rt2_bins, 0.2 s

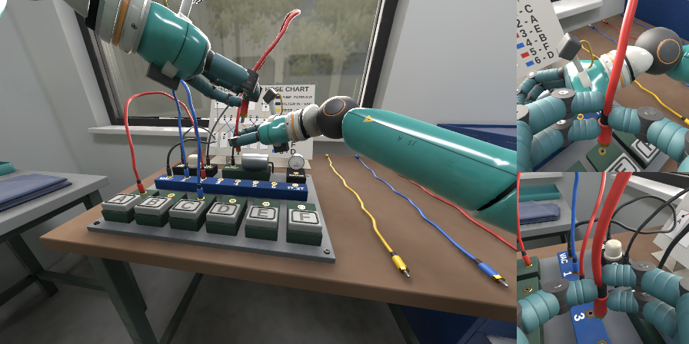R 629 57 157, 48 84 -27, 87 -48 5, 2, tips 0 -12 129, 12 6 130, -12 9 131. L 499 15 252, 56 -70 -45, -78 -62 -2, 2, tips 0 12 129, 12 -6 132, -12 -8 130. Base. Head 0 23. Camera 201 0 251, 92 0 -39, 0 -100 0

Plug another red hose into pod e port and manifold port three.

0 132 151 117 135 126 125 255 128 128 128 128 128 128 128 128 128 128 128 128 128 128 128 255 128 128 128 128 128 128 128 128 128 128 128 128 128 128
